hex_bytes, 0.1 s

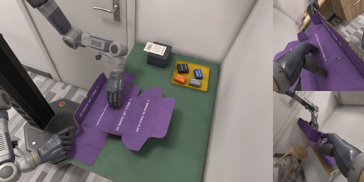R -265 775 299, 51 74 43, 57 -67 48, 0, tips 33 78 95, 29 106 123, 6 40 64, -10 37 59, -22 38 54. L -88 770 523, 13 99 -6, 30 2 95, 95, tips 14 9 124, 20 -102 125, 3 -100 125, -12 -102 122, -28 -100 105. Base. Camera 1605, 2 81 59, 100 -2 0

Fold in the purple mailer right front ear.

8098AA83988786C76BFFF8008008008008177FA8008008008008008008008008008008008008008008000A8800800800800800800800800800800800800800800800800800800
